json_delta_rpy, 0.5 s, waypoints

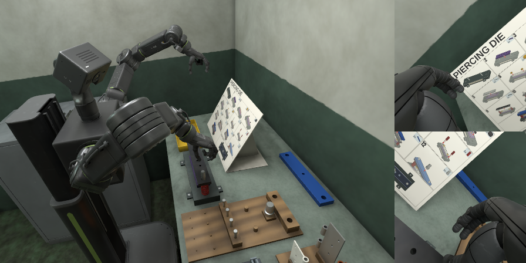R 418 -106 152, -1 -8 -100, 100 0 -1, 30, tips 13 19 105, 20 62 106, 5 61 106, -9 34 56, -18 33 50. L 500 328 334, 0 0 -100, -100 0 0, 65, tips 13 0 104, 20 -78 105, 5 -78 105, -8 -34 56, -18 -33 50. Base. Camera 312 -739 680, 12 83 -54, 98 -19 -9

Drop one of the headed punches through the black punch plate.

{"right": {"position": {"x": 27.4, "y": -114.0, "z": -2.4}, "rotation": {"roll": 4.6, "pitch": -0.8, "yaw": 0.2}, "grip": 0.22, "thumb": {"thumb_x": 0.6, "thumb_y": 7.6, "thumb_z": -1.6}, "index": {"index_x": -0.5, "index_y": -7.7, "index_z": -1.1}, "middle": {"middle_x": 0.0, "middle_y": -7.3, "middle_z": -1.2}, "ring": {"ring_x": 0.0, "ring_y": 0.0, "ring_z": -1.1}, "little": {"little_x": 0.2, "little_y": 0.0, "little_z": -0.9}}, "left": {"position": {"x": 0.0, "y": -0.1, "z": 0.2}, "rotation": {"roll": 0.1, "pitch": 0.1, "yaw": 0.0}, "thumb": {"thumb_x": 0.1, "thumb_y": 0.6, "thumb_z": 0.0}, "index": {"index_x": 0.0, "index_y": -0.6, "index_z": -0.1}, "middle": {"middle_x": 0.0, "middle_y": 0.1, "middle_z": 0.0}, "ring": {"ring_x": -0.1, "ring_y": 0.2, "ring_z": -0.6}, "little": {"little_x": 0.5, "little_y": 0.0, "little_z": -0.8}}, "base": {"forward": 0.0, "left": 0.1, "turn_left": 0.0}}
